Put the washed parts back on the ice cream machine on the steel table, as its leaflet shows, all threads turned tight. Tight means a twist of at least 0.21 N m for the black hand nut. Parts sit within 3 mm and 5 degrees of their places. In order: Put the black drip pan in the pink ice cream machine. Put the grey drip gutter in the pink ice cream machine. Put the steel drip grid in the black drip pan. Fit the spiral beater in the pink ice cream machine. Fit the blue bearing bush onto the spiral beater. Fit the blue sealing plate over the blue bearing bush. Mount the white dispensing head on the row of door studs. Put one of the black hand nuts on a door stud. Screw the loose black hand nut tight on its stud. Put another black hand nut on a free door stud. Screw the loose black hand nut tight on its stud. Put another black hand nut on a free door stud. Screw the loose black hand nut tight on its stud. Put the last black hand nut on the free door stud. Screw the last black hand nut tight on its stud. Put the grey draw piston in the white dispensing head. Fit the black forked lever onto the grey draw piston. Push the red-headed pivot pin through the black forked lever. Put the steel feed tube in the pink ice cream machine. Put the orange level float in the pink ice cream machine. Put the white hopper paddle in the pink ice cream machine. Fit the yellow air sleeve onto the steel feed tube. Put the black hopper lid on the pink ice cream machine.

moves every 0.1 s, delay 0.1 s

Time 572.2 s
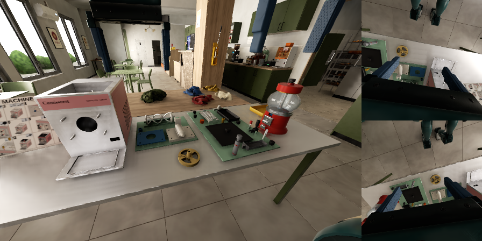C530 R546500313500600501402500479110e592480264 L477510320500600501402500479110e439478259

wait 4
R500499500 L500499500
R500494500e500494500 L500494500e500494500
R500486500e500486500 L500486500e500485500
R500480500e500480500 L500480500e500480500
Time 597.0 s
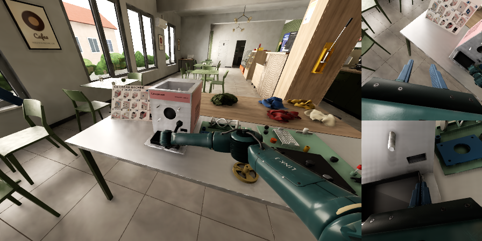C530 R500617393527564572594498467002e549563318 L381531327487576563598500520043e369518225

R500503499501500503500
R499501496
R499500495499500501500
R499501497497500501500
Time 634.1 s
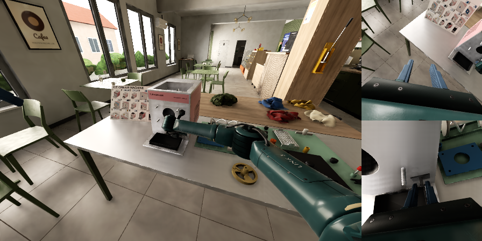C530 R500605394523570568595500468020e551559319 L381531327487576563598500520043e369518225

R510491484500506500500
R527493491500512500503
R544495498500518500500
R556495502500522500504
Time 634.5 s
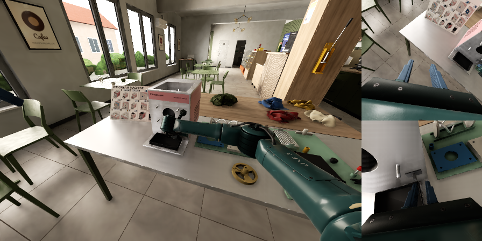C530 R508602389531569565590500456020e558558320 L381531327487576563598500520043e369518225

R559495504499523500500e519492500
R561495504499524500505e518488500
R560495504500524500500e517490499
R559496503500524500500
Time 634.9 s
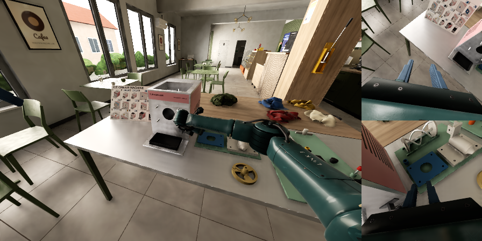C530 R534600391552570549569500428025e566555319 L381531327487576563598500520043e369518225

R559495503500524500500
R560494503500524500503
R559495502500524500500
R554495502500522500500
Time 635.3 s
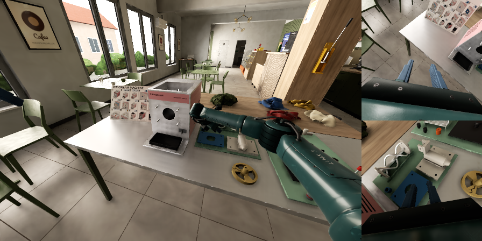C530 R560598392565570528538501408028e571553319 L381531327487576563598500520043e369518225

R533497501500513500500
R510499500500504500500
hold
hold
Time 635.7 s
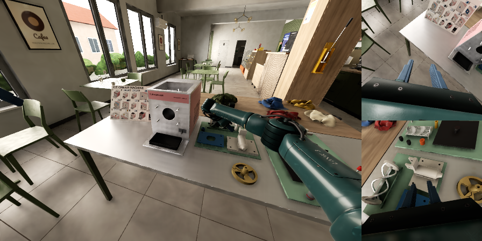C530 R572596392569571516522501403028e571553319 L381531327487576563598500520043e369518225

hold
hold
B503500496
B511499486
B524498472
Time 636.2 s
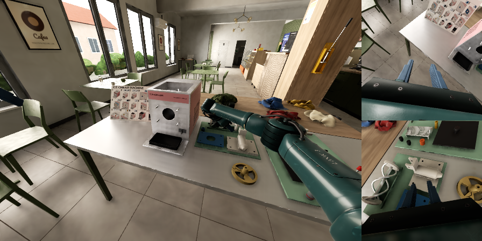C530 R572596392569571517523501403028e572553319 L381531327487576563598500520043e369518227

B536497458
B546496446
B553495437
B558495430
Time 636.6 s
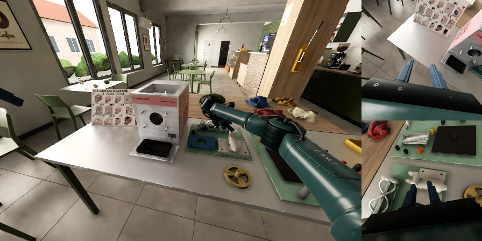C530 R572596392569571517523501403028e574553320 L381531327487576563598500520043e369518232

B558494429
B558494430
B556494433
B550495440
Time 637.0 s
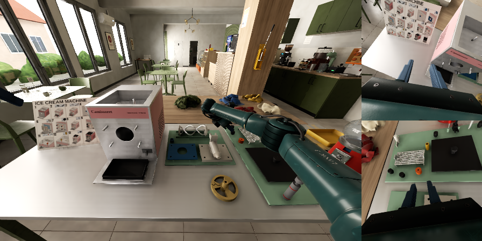C530 R572596392569571516523501403028e573553320 L381531327487576563598500520043e369518231

B541496450
B531498461
B520499475
hold
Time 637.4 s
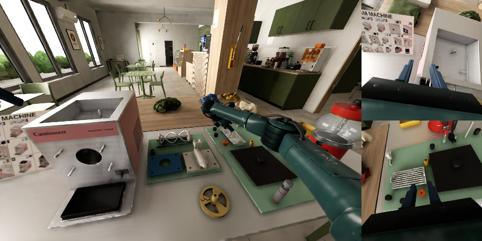C530 R572597392569571516523500403028e572553318 L381531327486577563598501520043e369518226

hold
hold
hold
hold
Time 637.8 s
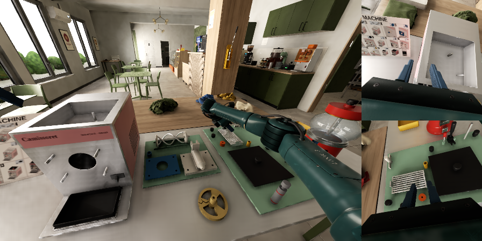C530 R571596392569571517523501403028e571553319 L381531327487576563598500520043e369518225

hold
hold
hold
hold
